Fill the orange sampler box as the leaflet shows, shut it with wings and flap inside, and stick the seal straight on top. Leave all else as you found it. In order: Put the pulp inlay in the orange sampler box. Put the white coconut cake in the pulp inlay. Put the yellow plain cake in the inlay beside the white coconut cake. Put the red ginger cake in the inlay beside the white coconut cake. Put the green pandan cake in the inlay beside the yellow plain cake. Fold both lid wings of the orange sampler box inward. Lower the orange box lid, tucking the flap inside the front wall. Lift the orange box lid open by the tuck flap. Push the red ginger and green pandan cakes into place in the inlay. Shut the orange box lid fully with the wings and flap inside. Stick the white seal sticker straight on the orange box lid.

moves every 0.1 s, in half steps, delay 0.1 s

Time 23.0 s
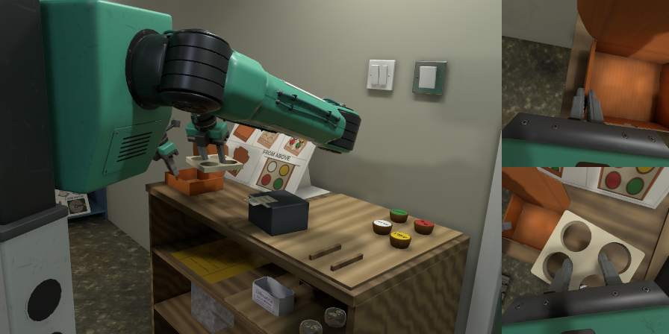C514 R473575551515590540593500463046e549536488 L438597602535589528562500422015e337570547

R438526547500482500500e456506542 L497494497
R443526548500484500500 L491476492
R448526548502486501500 L485456487501502498503
R461524548502490501500 L486448488502512501500
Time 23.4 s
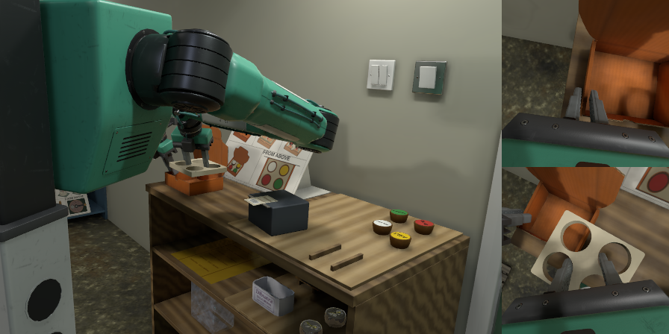C514 R460581562510591541597500476046e538538497 L437594601536589528562500422015e336569547

R471522549503494500500 L493450496502522501500
R479520546 L499462507500530500500
R486518535 L505476512499534502500e510482516
R494508519 L508480515499536502500
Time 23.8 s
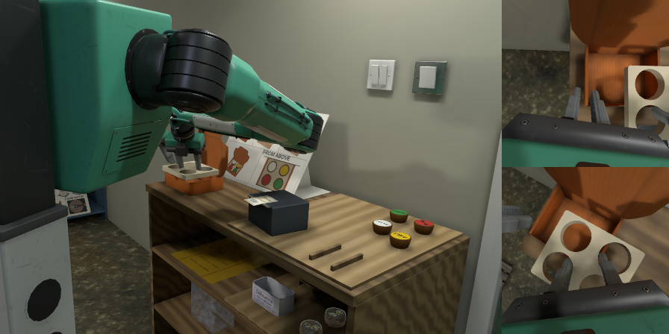C514 R454587573509590542598500480046e530540503 L435585601540589522547501412018e333564550

R499500504 L510480513499536502500
L507480514500536500500
L507480514500536500500
L507480514502534501500
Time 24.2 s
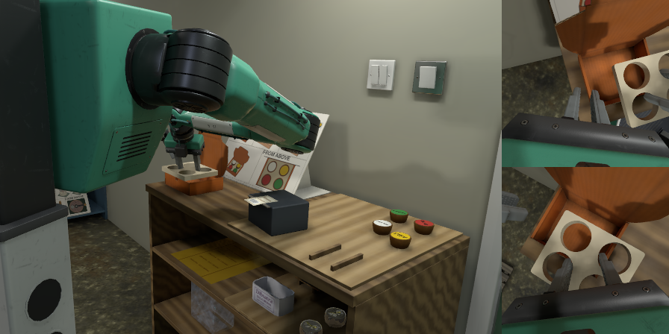C514 R453587575508590543598500480046e528541504 L437581605543590508518501402018e336559555

L507480514502534501500
L505480512499536502500
L505480512499536502500
L507480514502536501500
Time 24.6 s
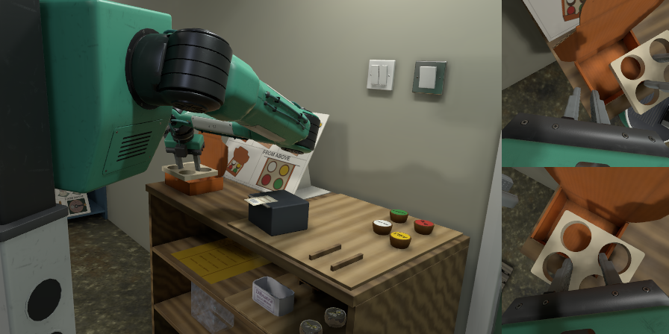C514 R453587575508590543598500480046e529541504 L438577609543590497491501400018e341553559

L507480514502536501500
L504480514499536502500
L504480514499534502500
L504480514502534501500
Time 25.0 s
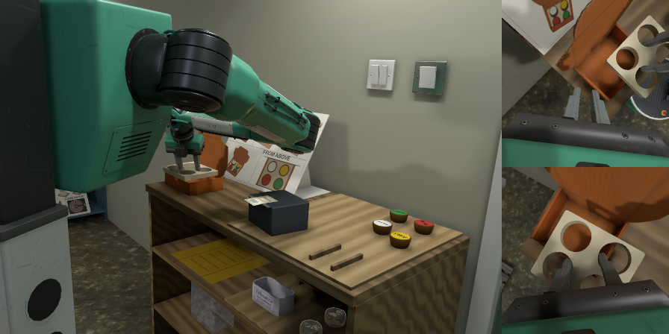C514 R453587575508590543598500480046e529541504 L439573613540591485464500407018e347547564

L504480514502536501500
L504480511500536500500
L502480513500536500500
L504480514500536503500
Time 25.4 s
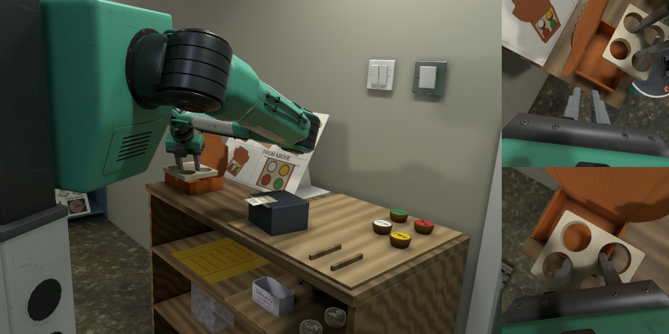C514 R453587575508590543598500480046e529541504 L440570616534591475440501420018e355541567

L505482515500534503500
L518486518502530501500
L533490520502526501500
L540494518502514501500
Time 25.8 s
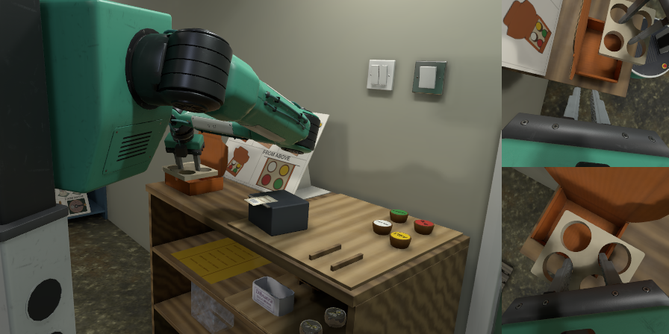C514 R453587575508590543598500480046e529541504 L443567620527591469424500434018e363535569

L539500513
L523502504500500500500
R500498497
L498498499
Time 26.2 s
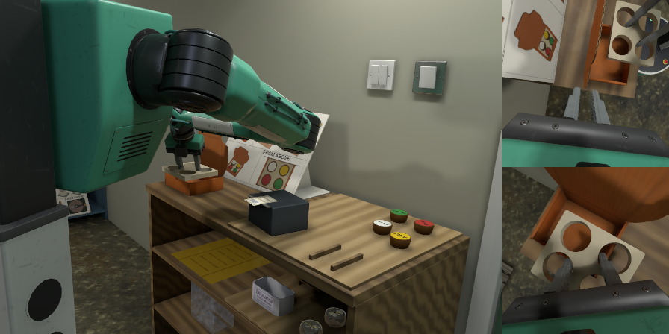C514 R454587575508590543598501480046e529541504 L450567623525591468422499438018e375529570

hold
hold
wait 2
L500498494
R503500497
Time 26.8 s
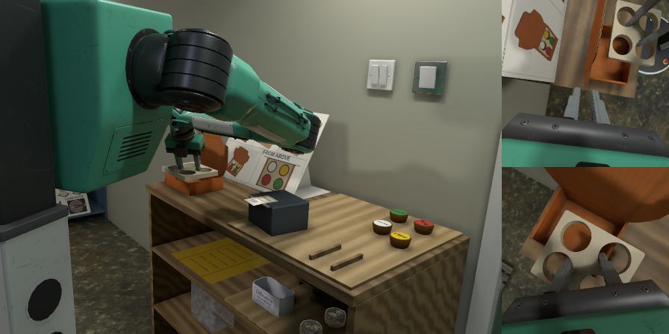C514 R454587575508590543598500480046e529541504 L450567623525591468422500438018e375529570

L501496496
hold
hold
hold
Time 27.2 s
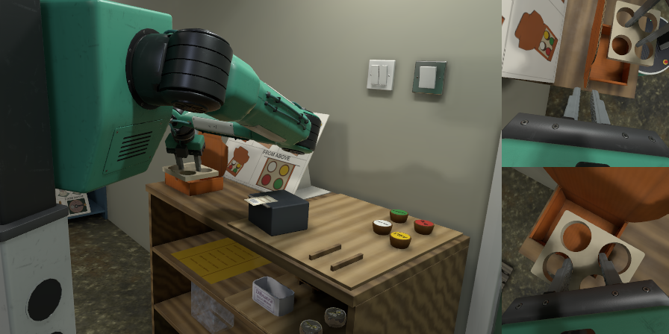C514 R454588575508590543598500480046e529541504 L450567623525591468422500438018e375529570

R499500520
R500504543
R501508554499500502500
R502508557 L500502497
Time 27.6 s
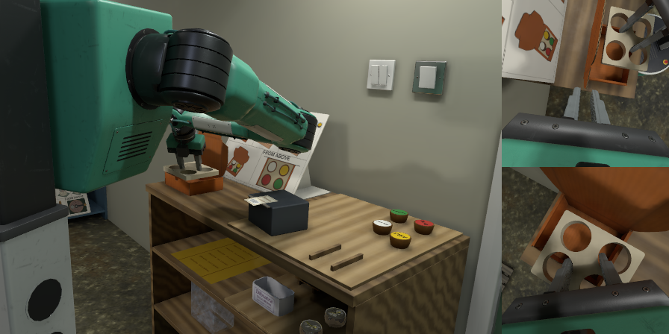C514 R454589582508590542598501480046e526540506 L450567623525591468422500438018e375529570

R501506548500500500500 L502518491501502498500
R503506534 L506536487
R502510520 L507542485
R502514507 L510538485502500501497
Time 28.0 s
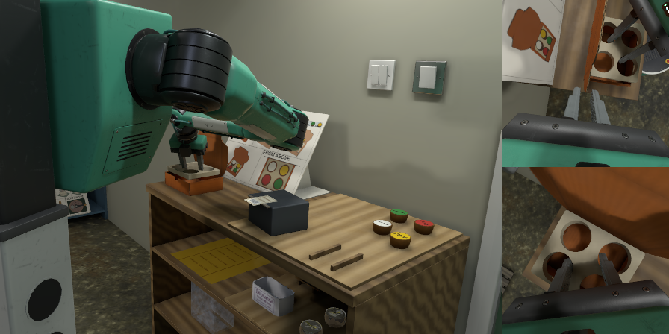C514 R454591591508591542598500480046e521540508 L451574621525591468421500438018e375533569

R501518498 L510536485502500501497
R501522496 L509528487500500500497e515520492
R500528497 L503516490
R501534498 L502504494500500500497
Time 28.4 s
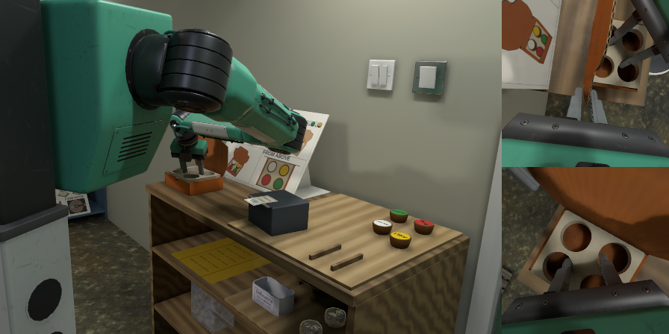C514 R454596591508590542598501480046e521542508 L452580619525591468421500438012e375536568

R501534498
R500530497 L500496497500500500497
R500518497
hold
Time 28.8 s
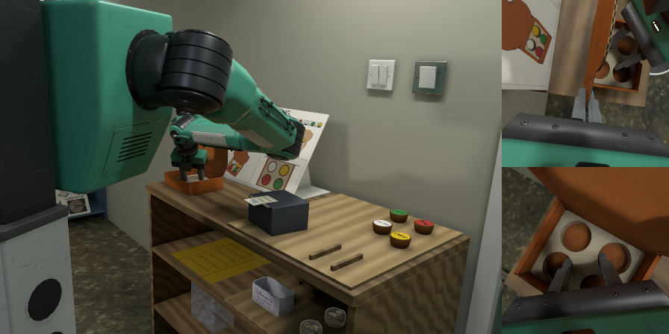C514 R455604591508590542598500480046e520546507 L453581619525591468421500438002e375537567

L501498496
L501500496
R501496498
hold
hold
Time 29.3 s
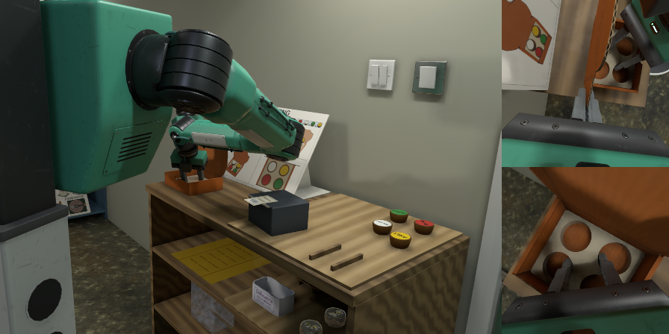C514 R455603591508590542598501480046e520546507 L453581619525591468421500438002e376537567

hold
R500498497500500500509
hold
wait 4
R501474498
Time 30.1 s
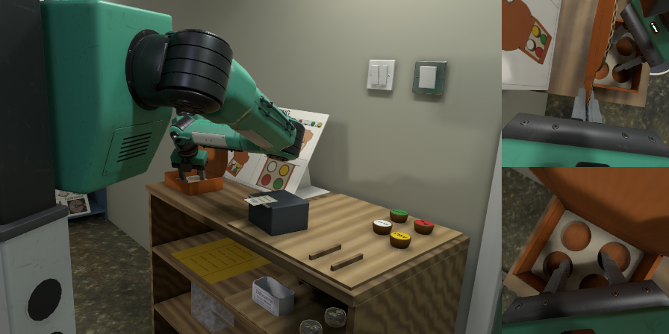C514 R455603591508590542598501480055e520546507 L453581619525591468421500438002e376537567

R503448497
R508436491500502500500
R517438477500504500500
R541454456500506500500e549478479
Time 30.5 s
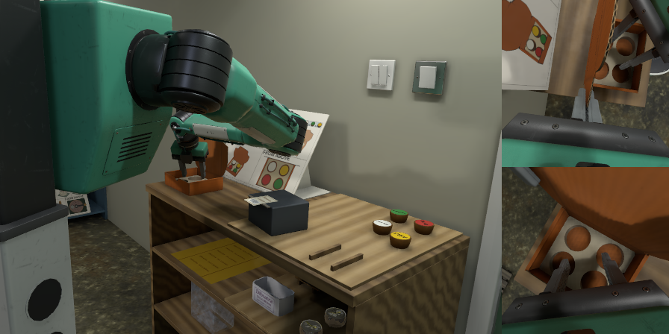C514 R456593590509590542598500479055e524541507 L453581619525591468421500438002e376537567

R561474431500510500500
R572482422500512500500
R575484422500512500500
R576486423500512500500
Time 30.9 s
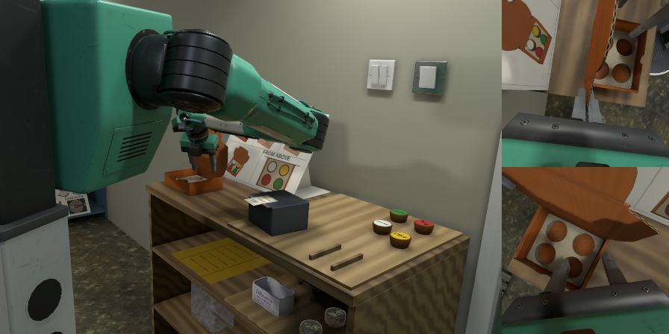C514 R467587578511590542596501473055e535539500 L453581619525591468421500438002e376537567

R579488423501512498500
R582488426501514498500
R583490431500514500500e561484429
R586492434498512499500
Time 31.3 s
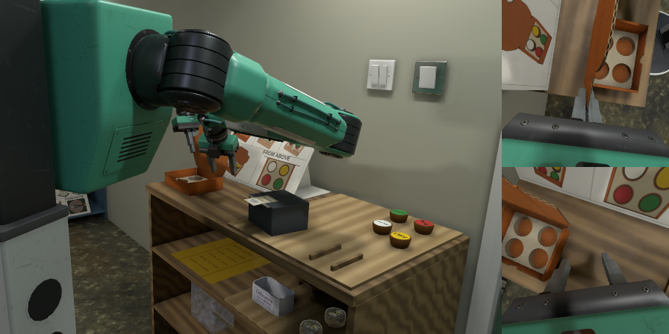C514 R486584560516590542593501463055e554537480 L453581619525591468421500438002e376537567

R587492438498512499500
R590494440500514500500
R592496445501514498500
R592498447501514498500
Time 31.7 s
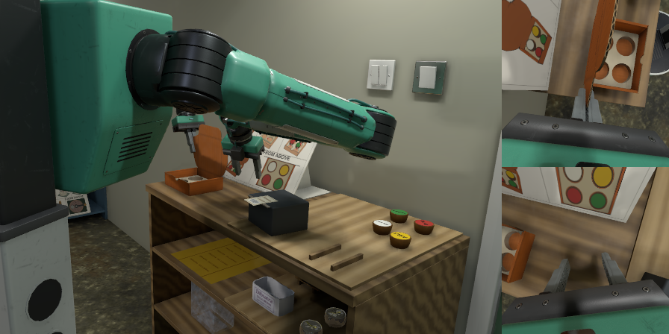C514 R503583548519590540589501455055e563535466 L453581619525591468421500438002e376537567

R597498449501514498500e536472409
R597500449500514497500e531468411
R595502450500514497500
R594502452500514500500
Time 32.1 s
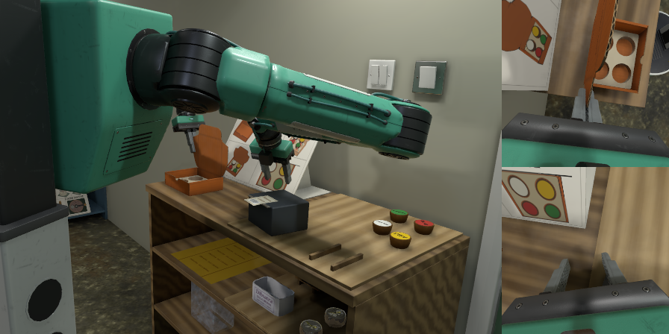C514 R524583536524589538584500446055e571529445 L453581619525591468421500438002e376537567

R594500449500512500500
R594500446501512498500
R591502443501514498500
R588500441501514498500
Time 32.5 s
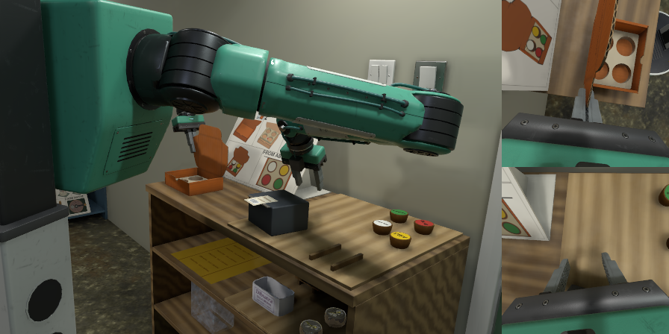C514 R545583525528589536579500438055e574523424 L453581619525591468421500438002e376537567

R586500439501512498500
R585498438501512498500
R583498434501512498500
R578498433500512497500
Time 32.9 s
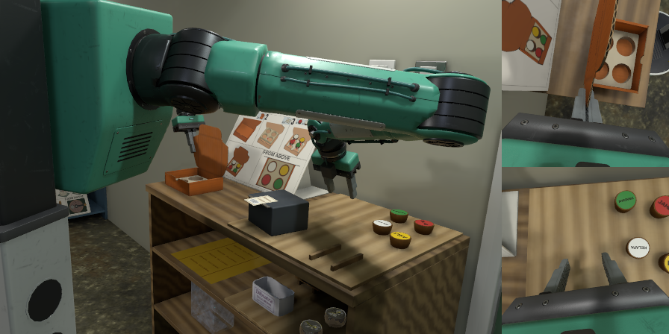C514 R565584512532588534572500431055e573515406 L453581619525591468421500438002e376537567

R573498439500510497500
R559498450501508498500
R538498464501506498500
R518498482
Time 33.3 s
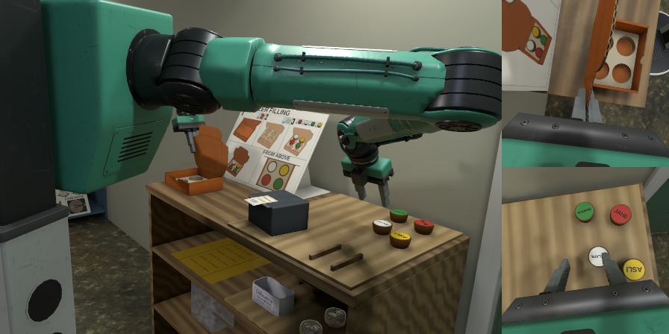C514 R582584498536588532566500425055e569506391 L453581619525591468421500438002e376537567

hold
hold
hold
hold
hold
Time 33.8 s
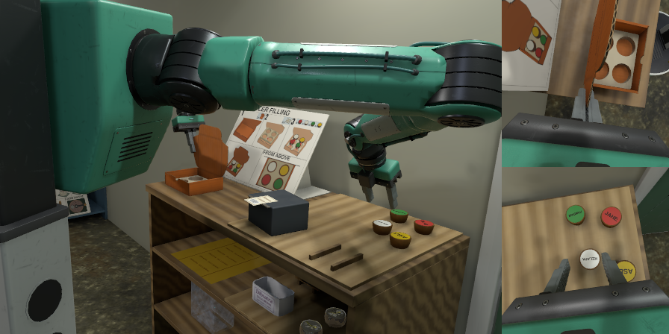C514 R583584496537587532566500424055e569506391 L453581619525591468421500438002e376537567

R494496500
hold
hold
hold
R503518500
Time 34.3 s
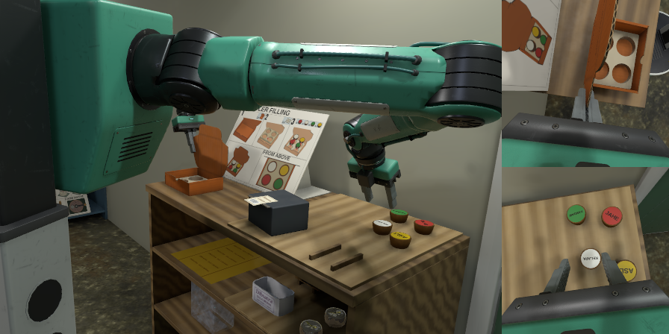C514 R583584497537587532566500425055e569506391 L453581619525591468421500438002e376537567

R508540499
R511548499
R510546498502502501500
R504538498
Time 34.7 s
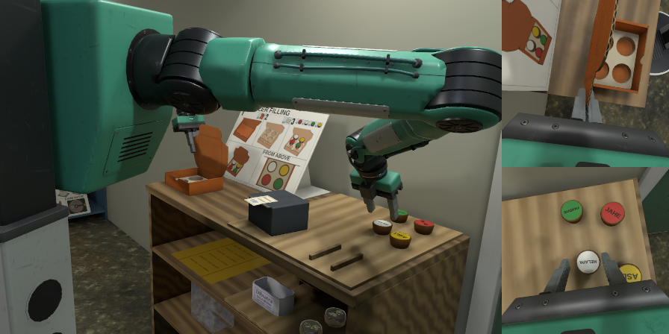C514 R585593497537587532565500424055e570508393 L453581619525591468421500438002e376537567

R501528498500500500500
R497514500
hold
hold
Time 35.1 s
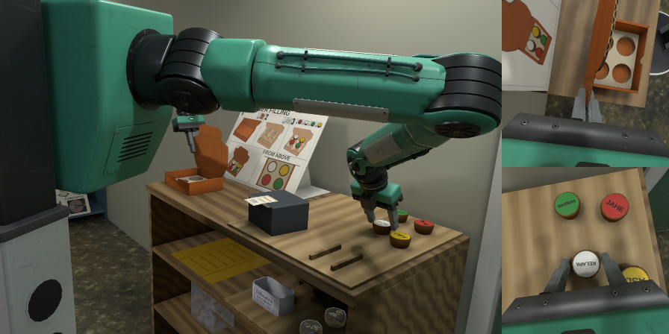C514 R586598497536588532565501424055e571510395 L453581619525591468421500438002e376537567

R498498499500500500497
R498498499500500500496
R498498499500500500497
hold
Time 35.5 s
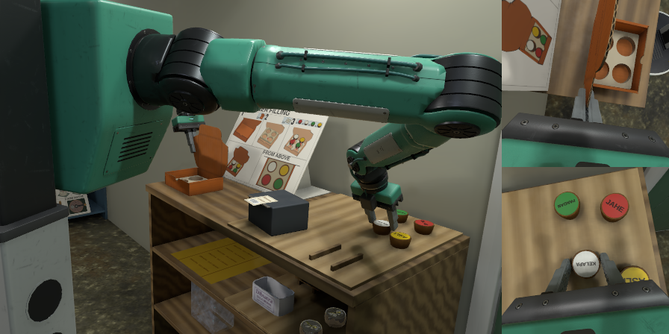C514 R586598497536588532565501424049e571510395 L453581619525591468421500438002e376537567

R498498499500500500497
hold
hold
R497498500500500500497
hold
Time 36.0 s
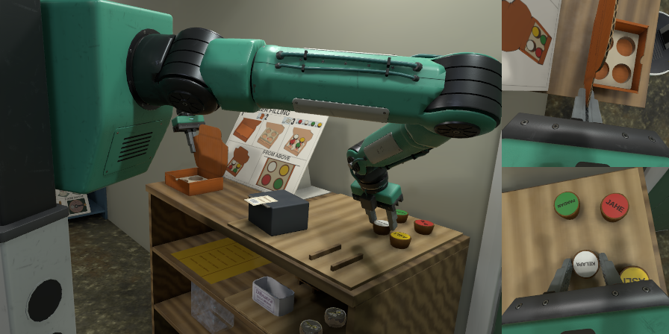C514 R586598497536588532565501424047e571510395 L453581619525591468421500438002e376537567

hold
R498498499501500498497
hold
hold
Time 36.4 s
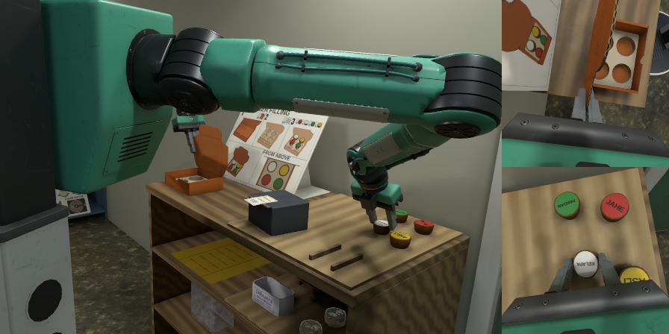C514 R586598497536587532565501424044e571510395 L453581619525591468421500438002e376537567

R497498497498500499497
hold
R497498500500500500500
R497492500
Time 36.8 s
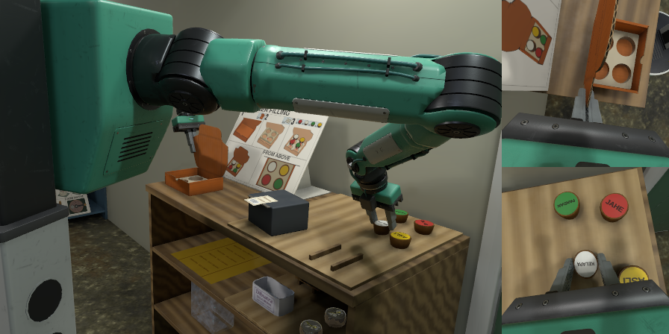C514 R586598496537587532565500424042e571510395 L453581619525591468421500438002e376537567

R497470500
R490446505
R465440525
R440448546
